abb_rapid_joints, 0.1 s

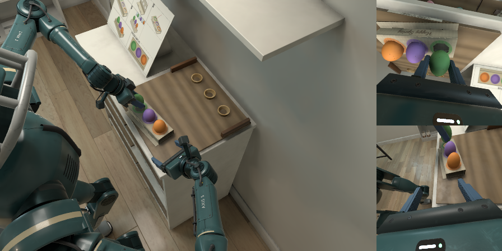R joints 87 48 -110 106 -38 37 -79, 401 -43 104, -13 82 -56, 99 16 1, 88. L joints 97 61 -116 134 -133 64 -100, 419 212 88, 50 -5 -86, 9 100 -1, 45. Torso joints 373. Base. Camera 205 -461 984, 30 45 -84, 85 -52 2
T_ROB_R: MoveAbsJ [86.8,47.7,-109.7,105.9,-38.4,37.0,-79.2], vmax, fine, tool0;
T_ROB_R: g_MoveTo 88.4;
T_ROB_L: MoveAbsJ [96.5,61.0,-116.0,133.5,-133.0,64.4,-99.7], vmax, fine, tool0;
T_ROB_L: g_MoveTo 45.0;
Set_torso [373.2];
Set_base [0.0,0.0,0.0];

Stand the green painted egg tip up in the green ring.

T_ROB_L: MoveAbsJ [96.1,60.8,-116.1,133.3,-133.5,64.2,-99.5], vmax, fine, tool0;
T_ROB_L: g_MoveTo 42.4;
Set_base [-0.1,0.0,0.0];
